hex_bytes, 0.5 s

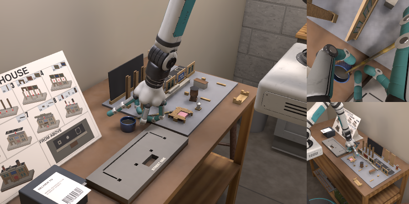R -11 661 1052, -22 97 14, 52 24 -82, 26, tips 0 -21 132, 113 -36 129, 13 16 132, -12 17 132, -111 -36 131. Base. Camera 690, 2 49 87, 100 -4 0

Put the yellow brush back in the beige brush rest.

7FE7FB80C800800800D8A80081480A8008008007F17F27FF80D7F1800815802816800800800
